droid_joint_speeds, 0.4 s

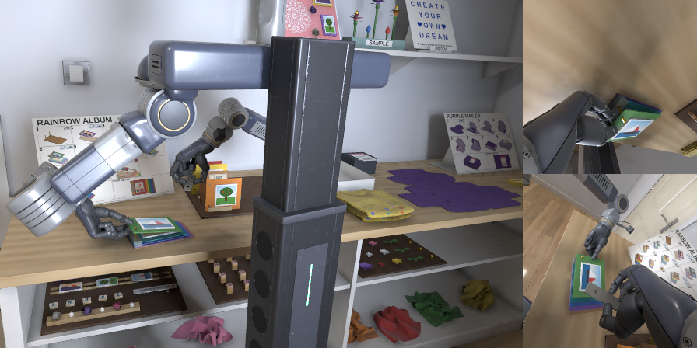R joints 18 54 -84 125 38 -85 37, 294 66 149, 1 0 -100, 53 85 0, 8, tips 18 30 107, 19 62 109, 6 44 65, -10 41 59, -22 41 53. L joints 84 55 -98 84 99 -94 71, 324 231 47, -36 -92 -12, -4 -11 99, 0, tips 14 -41 124, 23 -54 125, 6 -53 125, -10 -43 55, -22 -42 51. Torso joints 581. Base. Camera -763 532 556, 79 -53 -30, -54 -84 6

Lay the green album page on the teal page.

[0.00, 0.00, 0.00, 0.00, 0.00, 0.00, 0.00, 1.00, 0.000, 0.000, 0.000, 0.000, 0.000, 0.000, 0.000, 0.000, 0.000, 0.000, 0.000, 0.000, 0.000, 0.000, 0.000, -0.07, 0.19, -0.08, 0.45, -0.40, 0.14, 0.58, 1.00, 0.000, 0.000, 0.000, 0.000, 0.000, 0.000, 0.000, 0.000, 0.000, 0.000, 0.000, 0.000, 0.000, 0.000, 0.000, 0.000, 0.000, 0.000, 0.000]
